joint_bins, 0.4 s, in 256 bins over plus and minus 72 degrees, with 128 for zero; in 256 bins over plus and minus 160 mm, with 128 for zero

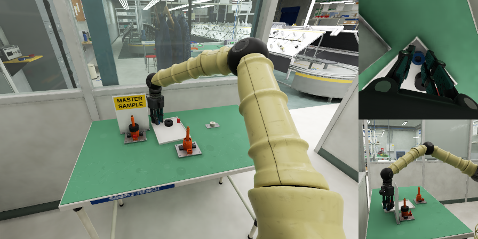R joints 125 35 31 77 -51 -66 0, 881 -397 32, 1 0 -100, 30 -95 0, 26. Torso joints 510. Camera 125 -51 532, 71 -47 -52, -55 -83 0

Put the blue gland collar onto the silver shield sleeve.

135 130 128 131 128 124 130 32 127
